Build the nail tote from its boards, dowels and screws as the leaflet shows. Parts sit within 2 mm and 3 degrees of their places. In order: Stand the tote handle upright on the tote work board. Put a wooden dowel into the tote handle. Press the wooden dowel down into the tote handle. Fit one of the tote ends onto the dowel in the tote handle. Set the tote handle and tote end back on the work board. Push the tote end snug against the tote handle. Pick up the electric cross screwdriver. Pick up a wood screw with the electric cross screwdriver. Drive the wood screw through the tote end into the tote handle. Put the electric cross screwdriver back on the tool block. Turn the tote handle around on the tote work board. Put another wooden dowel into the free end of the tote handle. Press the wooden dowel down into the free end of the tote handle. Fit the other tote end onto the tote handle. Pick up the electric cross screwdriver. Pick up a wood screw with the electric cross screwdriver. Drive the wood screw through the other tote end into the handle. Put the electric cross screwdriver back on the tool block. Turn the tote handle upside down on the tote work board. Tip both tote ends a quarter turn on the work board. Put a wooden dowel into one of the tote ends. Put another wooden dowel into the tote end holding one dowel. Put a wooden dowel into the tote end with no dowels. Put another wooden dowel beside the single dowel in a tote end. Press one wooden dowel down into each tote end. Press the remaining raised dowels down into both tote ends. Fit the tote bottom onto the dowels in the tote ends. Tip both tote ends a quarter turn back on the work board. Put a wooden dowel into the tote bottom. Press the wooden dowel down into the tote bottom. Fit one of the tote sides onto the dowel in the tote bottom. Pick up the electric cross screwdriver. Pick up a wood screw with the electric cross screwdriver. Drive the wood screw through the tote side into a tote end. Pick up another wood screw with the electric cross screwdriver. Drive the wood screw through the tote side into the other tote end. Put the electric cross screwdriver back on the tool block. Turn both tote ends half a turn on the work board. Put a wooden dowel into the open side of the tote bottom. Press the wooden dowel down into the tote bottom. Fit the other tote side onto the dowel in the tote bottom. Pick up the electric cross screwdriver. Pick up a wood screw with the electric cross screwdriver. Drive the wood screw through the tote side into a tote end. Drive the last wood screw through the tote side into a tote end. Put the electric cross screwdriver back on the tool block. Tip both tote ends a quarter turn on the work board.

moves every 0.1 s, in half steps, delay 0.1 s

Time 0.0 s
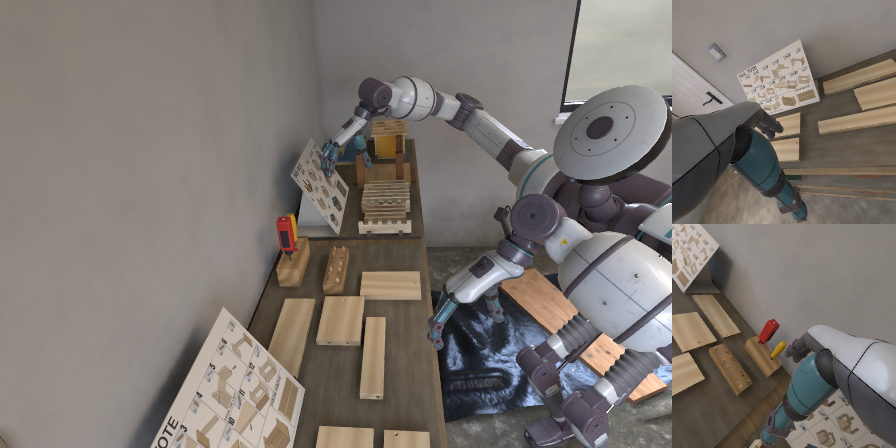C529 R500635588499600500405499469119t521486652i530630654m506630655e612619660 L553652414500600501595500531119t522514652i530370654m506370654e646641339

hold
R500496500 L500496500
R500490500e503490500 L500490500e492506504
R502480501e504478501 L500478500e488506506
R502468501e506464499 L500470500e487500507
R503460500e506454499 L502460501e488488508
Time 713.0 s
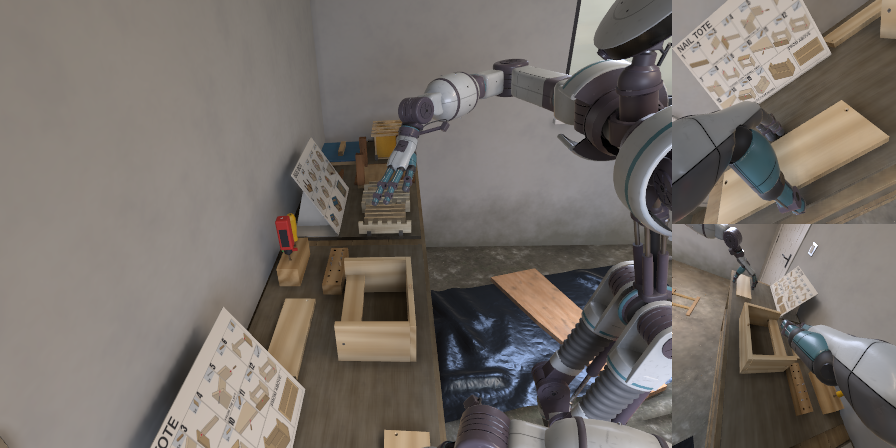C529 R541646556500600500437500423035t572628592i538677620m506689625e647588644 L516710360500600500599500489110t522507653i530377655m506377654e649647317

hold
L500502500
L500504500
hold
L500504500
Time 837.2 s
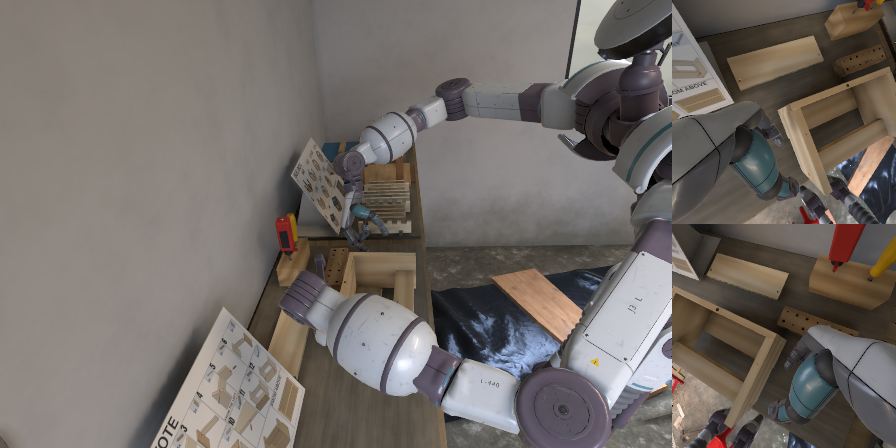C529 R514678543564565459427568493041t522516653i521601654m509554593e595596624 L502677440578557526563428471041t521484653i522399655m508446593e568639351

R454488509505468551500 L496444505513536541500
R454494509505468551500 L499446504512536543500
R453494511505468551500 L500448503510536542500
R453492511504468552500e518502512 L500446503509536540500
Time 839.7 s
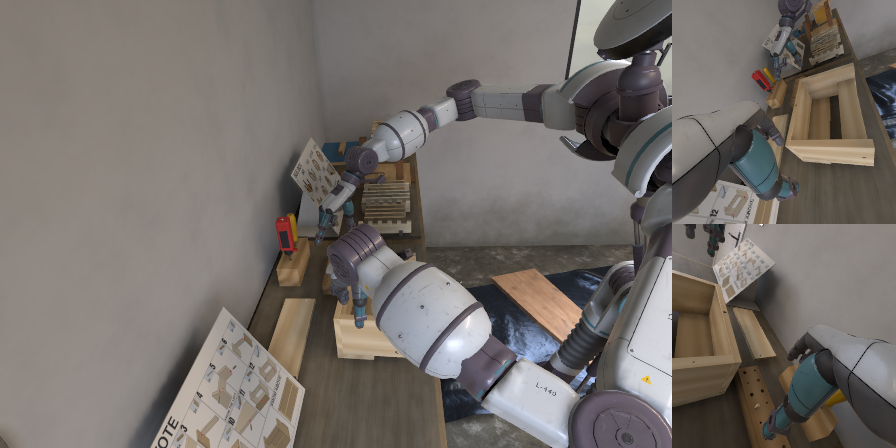C529 R485675550488599490421484440081t521489653i522627654m509554593e605600629 L495660440500600500540500408041t521484653i522399655m508446593e578636339

hold
hold
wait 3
Rt500506501i500492502
R500504500t500510501i500488502
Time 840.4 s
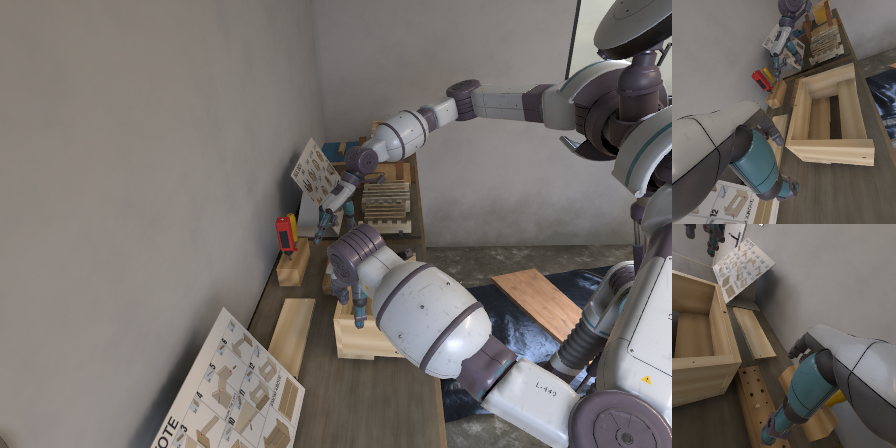C529 R485675550488599490421484440085t521487652i522630653m509554593e605600629 L495660440500600500540500408041t521484653i522399655m508446593e578636339

R500506500t500512501i500486501
R500510500t500512500i500488500e498496499
R500510500t500511500i500490500
R500510500t500511500i500490500
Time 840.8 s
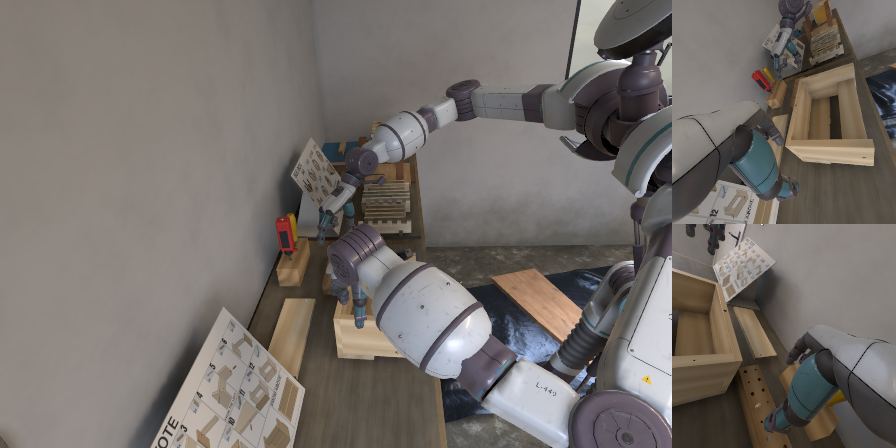C529 R485676550488599490421484440062t522501653i522613654m509554593e605600629 L495660440500600500540500408041t521484653i522399655m508446593e578636339

R501512498t500510499i500489494
R500512500t500510494i501489489
R500510500t502512485i502490484
R500512500t502511482i502491486
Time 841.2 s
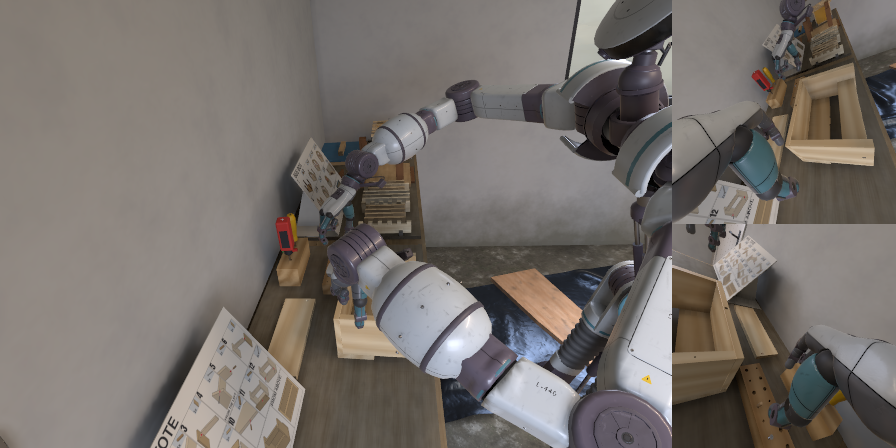C529 R485678550488599490421484440041t522515650i522598646m509554593e605600629 L495660440500600500540500408041t521484653i522399655m508446593e579636339

R500510500t502507486i502491491
R500510500t501506493i502491497
R500510500t500508498i501490500
R500512500t500510499i501493500
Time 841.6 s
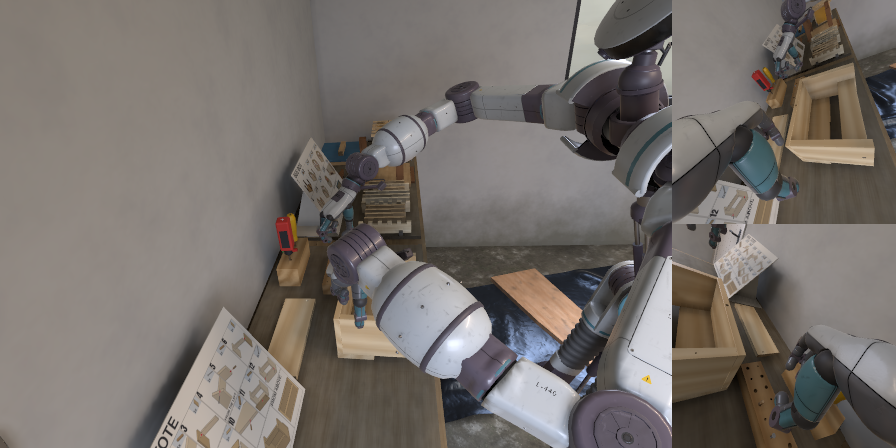C529 R485680550488599490421484440024t524526633i525586635m509554593e605601629 L495660440500600500540500408041t521484653i522399655m508446593e579636339

R500512500i501495500
R500512500t500506500i500496500
R500510500t500504500i500499500
R500510500t500501499i501494498m500500499
